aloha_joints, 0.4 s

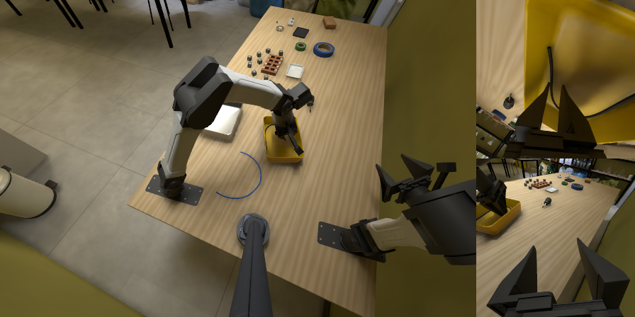R joints -60 -16 151 40 20 77, 291 -353 134, 83 44 -34, 54 -79 30, 75. L joints 45 29 93 33 97 69, 382 -52 21, 38 -20 -90, -36 87 -35, 22. Camera -96 19 628, 47 14 -87, 28 -96 0
[0.789, 0.511, 1.630, 0.572, 1.699, 1.203, 0.29, -1.052, -0.277, 2.640, 0.689, 0.352, 1.344, 1.00]

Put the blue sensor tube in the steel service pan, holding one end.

[0.810, 0.358, 1.667, 0.608, 1.734, 1.203, 0.54, -1.052, -0.277, 2.640, 0.689, 0.352, 1.344, 1.00]
